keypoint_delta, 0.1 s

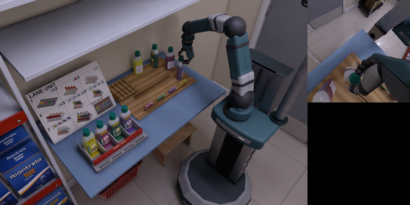R 190 985 1329, -43 80 43, 56 61 -56, 35, tips 15 17 124, 21 67 125, 4 66 126. Base. Camera 2022, 1 72 69, 100 -1 0

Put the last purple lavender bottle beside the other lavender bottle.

R500501500508510492491491509t501509499i500497499m500500499 B500500500
